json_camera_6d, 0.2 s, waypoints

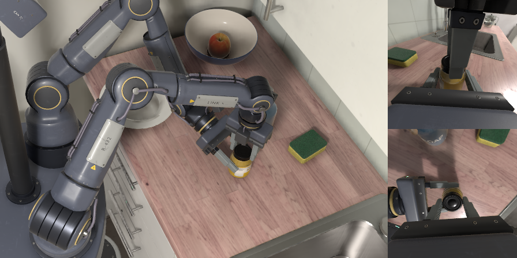R 131 56 1708, -9 62 78, 84 47 -28, 50. L 128 84 1740, 69 72 -8, -65 56 -52, 59. Camera 1445, 9 -62 -78
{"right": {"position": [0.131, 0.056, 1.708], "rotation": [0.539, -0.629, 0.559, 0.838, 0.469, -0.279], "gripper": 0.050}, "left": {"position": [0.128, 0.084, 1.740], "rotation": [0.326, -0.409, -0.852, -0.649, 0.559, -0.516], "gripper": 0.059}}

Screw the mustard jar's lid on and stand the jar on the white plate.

{"right": {"position": [0.132, 0.057, 1.709], "rotation": [0.592, -0.598, 0.540, 0.801, 0.509, -0.315], "gripper": 0.040}, "left": {"position": [0.128, 0.084, 1.741], "rotation": [0.330, -0.406, -0.852, -0.644, 0.563, -0.518], "gripper": 0.049}}
